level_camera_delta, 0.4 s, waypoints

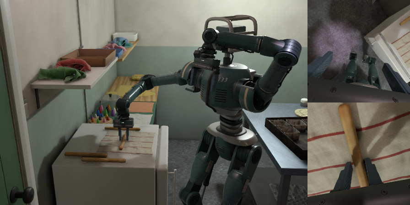R -173 750 1587, 0 100 -1, -100 0 8, 30. L 208 340 1241, -14 99 -10, -59 0 81, 110. Base. Camera 773, 0 32 95, 100 0 0

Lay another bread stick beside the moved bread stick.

R500450508500512499503 B500500500
